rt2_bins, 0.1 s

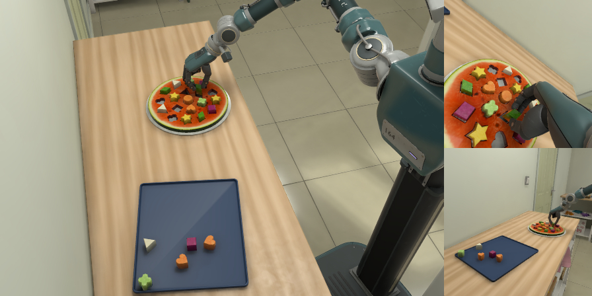R 321 -640 58, -1 1 -100, 94 -34 -1, 15, tips 15 31 124, 23 61 125, 6 60 125, -11 43 56, -22 42 51. Base. Camera 803 465 1067, -31 -60 -74, -89 46 0

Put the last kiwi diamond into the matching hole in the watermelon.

0 128 128 124 128 128 128 254 128 128 128 128 128 128 128 128 128 128 128 128 128 128 128 128 128 128
